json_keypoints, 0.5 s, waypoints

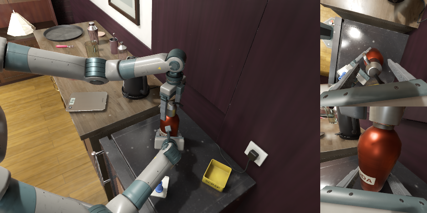R 726 -17 51, 45 73 -51, 85 -53 0, 89. L 721 -21 215, 0 0 -100, 90 43 0, 105. Base. Camera 327 -573 855, 38 63 -68, 87 -49 4
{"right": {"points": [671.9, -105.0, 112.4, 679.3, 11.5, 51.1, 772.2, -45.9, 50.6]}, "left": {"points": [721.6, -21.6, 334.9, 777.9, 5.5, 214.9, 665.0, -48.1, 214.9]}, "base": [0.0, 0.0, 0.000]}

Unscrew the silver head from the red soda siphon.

{"right": {"points": [671.1, -103.2, 114.2, 683.6, 9.7, 51.5, 767.5, -42.8, 51.7]}, "left": {"points": [721.5, -21.2, 335.3, 794.1, -10.7, 214.9, 647.7, -31.7, 215.6]}, "base": [0.0, -0.5, 0.000]}
